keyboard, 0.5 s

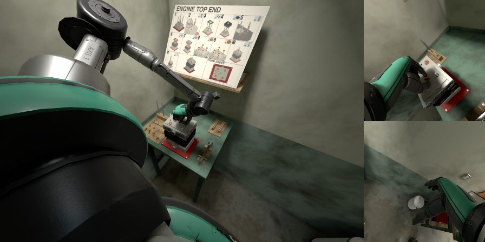R 576 148 -108, 0 100 0, 68 0 73, 96, tips 15 -12 123, 21 106 124, 4 106 125, -13 107 122, -28 104 102. L 7 437 431, -5 100 5, 66 7 -75, 6, tips 15 -31 125, 15 -63 126, 6 -42 72, -10 -40 65, -21 -40 58. Base. Head 43 45. Camera 641, 0 71 70, 100 1 0

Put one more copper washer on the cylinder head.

L> d5 r3 s5 middle 1 -1 2 little 1 0 1
